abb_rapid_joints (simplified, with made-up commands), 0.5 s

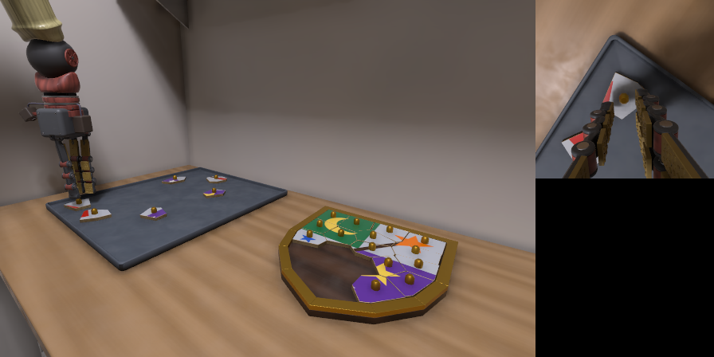R joints -20 22 43 91 0 24 89, 513 178 53, 0 0 -100, 93 37 0, 24. Torso joints 339. Base. Camera 127 -460 265, 88 37 -29, 39 -92 1
MoveAbsJ [-20.2,22.3,42.6,91.4,-0.3,23.6,88.7], v10, fine, tool0;
g_MoveTo 23.7;
Set_torso [339.5];
Set_base [0.0,0.0,0.0];

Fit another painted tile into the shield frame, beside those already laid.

MoveAbsJ [-20.2,23.4,43.0,90.8,-0.3,22.7,88.7], v20, fine, tool0;
